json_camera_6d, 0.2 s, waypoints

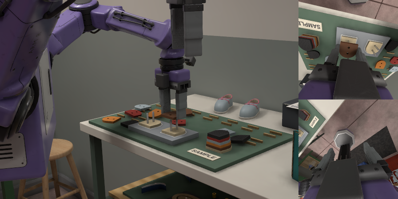R 65 -96 768, 4 97 24, 15 23 -96, 94. L 67 35 1205, 5 97 25, -63 -16 76, 53. Camera 1274, -4 -97 -24
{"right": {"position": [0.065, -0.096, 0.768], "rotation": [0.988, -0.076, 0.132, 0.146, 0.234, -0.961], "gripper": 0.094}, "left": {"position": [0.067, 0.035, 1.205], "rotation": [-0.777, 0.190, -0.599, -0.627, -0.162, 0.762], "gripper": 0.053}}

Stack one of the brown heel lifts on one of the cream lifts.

{"right": {"position": [0.065, -0.096, 0.768], "rotation": [0.988, -0.076, 0.132, 0.146, 0.234, -0.961], "gripper": 0.094}, "left": {"position": [0.068, 0.043, 1.207], "rotation": [-0.777, 0.191, -0.600, -0.628, -0.161, 0.761], "gripper": 0.042}}
